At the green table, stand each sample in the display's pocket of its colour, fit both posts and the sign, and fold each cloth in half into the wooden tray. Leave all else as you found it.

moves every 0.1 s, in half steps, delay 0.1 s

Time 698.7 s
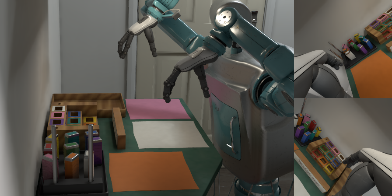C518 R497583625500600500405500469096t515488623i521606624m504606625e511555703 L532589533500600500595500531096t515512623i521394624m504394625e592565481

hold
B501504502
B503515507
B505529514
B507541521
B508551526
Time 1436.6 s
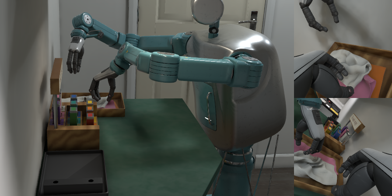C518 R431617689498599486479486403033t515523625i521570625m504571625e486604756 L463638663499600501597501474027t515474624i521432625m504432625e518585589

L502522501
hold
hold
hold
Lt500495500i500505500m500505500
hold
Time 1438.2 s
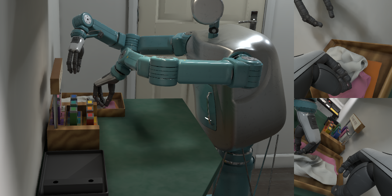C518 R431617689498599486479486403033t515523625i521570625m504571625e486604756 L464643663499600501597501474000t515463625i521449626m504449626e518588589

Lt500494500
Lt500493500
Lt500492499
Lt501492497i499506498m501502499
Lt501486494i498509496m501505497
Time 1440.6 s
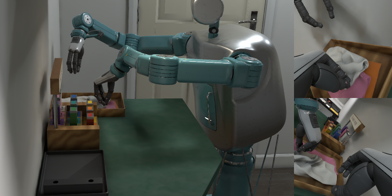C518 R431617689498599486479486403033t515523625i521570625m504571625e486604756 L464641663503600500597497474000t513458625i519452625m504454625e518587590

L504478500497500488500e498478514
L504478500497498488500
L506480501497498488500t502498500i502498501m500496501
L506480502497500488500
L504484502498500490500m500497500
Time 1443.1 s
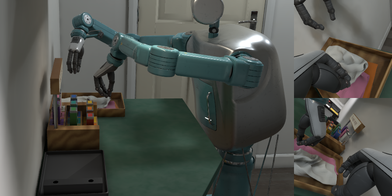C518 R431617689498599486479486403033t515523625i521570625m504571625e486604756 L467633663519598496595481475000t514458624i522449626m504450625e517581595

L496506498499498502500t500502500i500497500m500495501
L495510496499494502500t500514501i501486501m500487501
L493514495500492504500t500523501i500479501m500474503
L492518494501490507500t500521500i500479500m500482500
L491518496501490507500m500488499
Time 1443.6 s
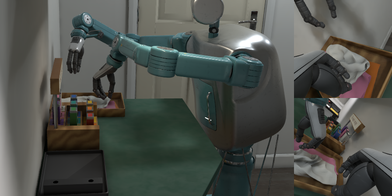C518 R431617689498599486479486403033t515523625i521570625m504571625e486604756 L466635662517598496596482479017t514469625i522437626m504437626e517582595

L493518497501488507500i499495499
L494520498501486509500t501501500
L496518498501486509500
L497516501501486509500
L497514501501486509500e498500504
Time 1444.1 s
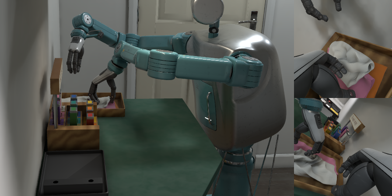C518 R431617689498599486479486403033t515523625i521570625m504571625e486604756 L464640662510599499599490490041t515482624i521425625m504426625e517584594

L499512502501486509500e498498504
L499510502501488509500e499496506
L499508502501488509500e499500506
L500506500501490507500
L500506500500490504500
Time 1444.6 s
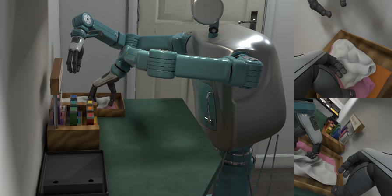C518 R431616689498599486479486403033t515523625i521570625m504571625e486604756 L463643662502600500600498502041t515481624i521425625m504426625e517584596

L498502499
L500502500499496502500
hold
hold
hold
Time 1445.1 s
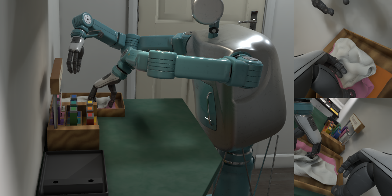C518 R431617689498599486479486403033t515523625i521570625m504571625e486604756 L463644662499600500600501507041t515481624i521425625m504426625e516584596

hold
L499498502501500494500t500495500i500505500m500505500
L497498501500500489500
L498500499501500492500t500495500i500505500m500505500
Lt500496500i500505500m500505500
L498500499t500496500i500505500m500505500
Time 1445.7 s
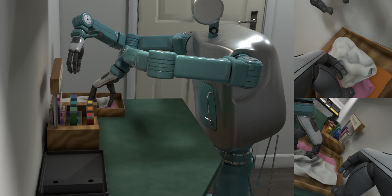C518 R431617689498599486479486403033t515523625i521570625m504571625e486604756 L463644662504600500600496507032t515477624i521430625m504430625e516585597

Lt500496500i500505500m500505500
Lt500496500i500505500m500505500
Lt500496500i500505500m500505500
L498500499t500496500i500505500m500505500
Lt500496500i500505500m500505500
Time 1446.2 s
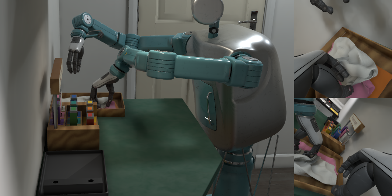C518 R431617689498599486479486403033t515523625i521570625m504571625e486604756 L462644662504600501600496507019t515471624i521437625m504438625e516585597

Lt500496500i500505500m500505500
L497500501t500496500i500506500m500505500
Lt500495500i500506500m500505500
Lt500495500i500506500m500505500
Lt500495500i500506499m500505500
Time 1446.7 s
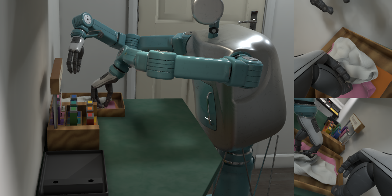C518 R431617689498599486479486403033t515523625i521570625m504571625e486604756 L462644662504600501600496507005t516465624i521445626m504445625e516585597

Lt500495500i500506499m500505500
Lt499494500i500505499m500505500
L498502499t500493500
Lt500491497i499506498m500503498
Lt502480492i498512495m501507496
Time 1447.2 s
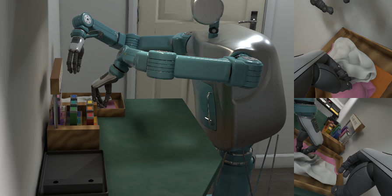C518 R431617689498599486479486403033t515523625i521570625m504571625e486604756 L462644662504600501600496507000t515463626i522450626m504451626e516585597

Lt503471488i497518492m501510495
Lt504468486i498519491m501511495
hold
hold
Lm501510494
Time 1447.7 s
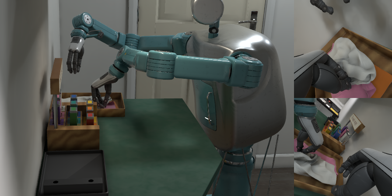C518 R431617689498599486479486403033t515523625i521570625m504571625e486604756 L462644662504600501600496507000t513462625i521453625m504453626e516585597

L501502498
hold
hold
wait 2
L500498500500502500500
L498492499500504500500
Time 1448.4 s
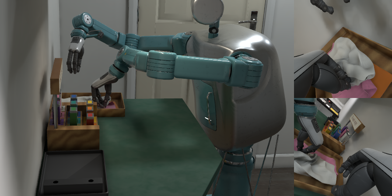C518 R431617689498599486479486403033t515523625i521570625m504571625e486604756 L462644662504600501600496507000t513461625i521453625m505452626e516585597

L498488499500504500500
L498488499500504500500
L496486498500504500500
L496486498500506500500
L496486498
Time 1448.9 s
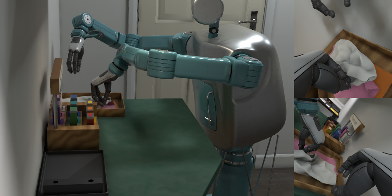C518 R431617689498599486479486403033t515523625i521570625m504571625e486604756 L461641662504600501600496504000t513461625i521453624m505451626e516584596

L499490497500504500500
L499492497
L500496500500502500500
L500498500
hold
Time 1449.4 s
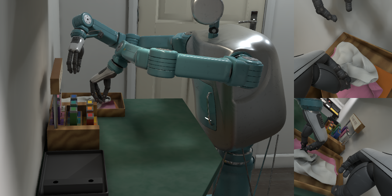C518 R431617689498599486479486403033t515523625i521570625m504571625e486604756 L461638661504600500600496500000t513460625i521452625m505451626e517583595

hold
L500498500
L500496500501502498500
L498492499499504497500
L496488498500504496500
L497484501500504496500
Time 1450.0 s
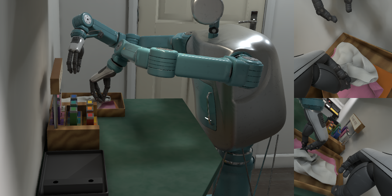C518 R431617689498599486479486403033t515523625i521570625m504571625e486604756 L461637661506600500600494498000t513460625i521452625m505451626e517582595

L498482499500504496500
L496482498500506496500
L496484498500506496500
L496488500500504496500
L497490501
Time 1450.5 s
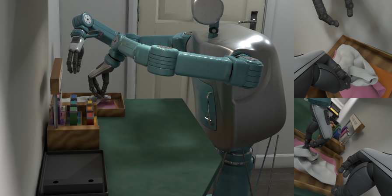C518 R431617689498599486479486403033t515523625i521570625m504571625e486604756 L460633661510599500599490494000t512460625i521453625m505451626e517581596

Lt506471487
hold
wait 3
L503500499501502498500
L505500498501504498500
L508500497500504500500
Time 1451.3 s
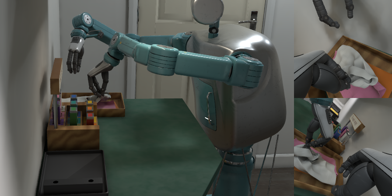C518 R431617689498599486479486403033t515523625i521570625m504571625e486604756 L460632661511599500599489493000t512460625i521453625m505451626e517580596

L510502498498506499500e503492493
L514504497499508497500
L515504496499510497500
L516506494501510498500
L518506495501508498500
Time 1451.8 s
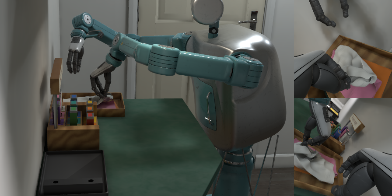C518 R431617689498599486479486403033t515523625i521570625m504571625e486604756 L463632660512599498598487487000t512460625i521453624m505451626e518580593

L518508495499508497500
L515510496499510497500
L514512497499508497500
L512510497501506498500
L510506498501506498500
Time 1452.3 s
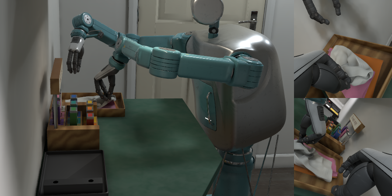C518 R431617689498599486479486403033t515523625i521570625m504571625e486604756 L467635659514599497597486479000t512460625i521453624m505451626e518581590

L505504498
L503502499
hold
hold
R501504494499498502500t500495500i500505500m500505500
R500508489498498506500t500490500i500511500m500511500
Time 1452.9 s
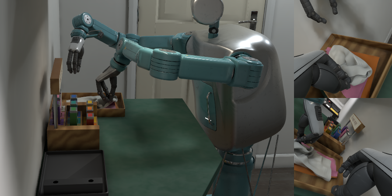C518 R431617689498599486479486403033t515523625i521570625m504571625e486604756 L469636658515599497596485477000t512460625i521453624m505451626e519582588

R500512480497496507500t500486500i500514500m500514500
R498514475494494508500
R498518469492492508500
R499522467492492509500
R500522465493492512500
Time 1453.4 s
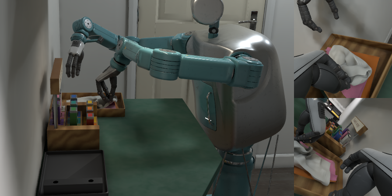C518 R431620683493598482485481403061t515509625i521585625m504585625e486607755 L469636658515599497596485477000t512460625i521453624m505451626e519582588

R500522465493492512500
R500522465492492509500
R499522467492492509500
R499522467493494510500
R499524467493494510500
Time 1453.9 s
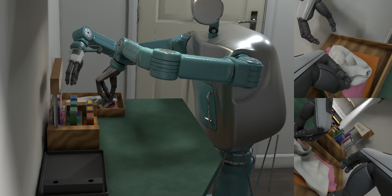C518 R430626674485595474494473404062t515508625i521585625m504585625e486613752 L469636658515599497596485477000t512460625i521453624m505451626e519582588

R498528469493494510500
R498530473492494508500
R498534480495496507500
R497536486
R498536490499498502500
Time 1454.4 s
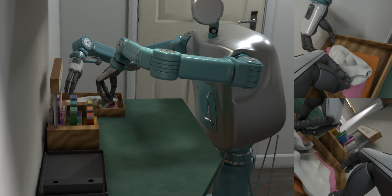C518 R430633666479592468501467406062t515508625i521585625m504585625e487619748 L469636658515599497596485477000t512460625i521453624m505451626e519582588

R498530495
R499522497
R501514498
R500508500
hold
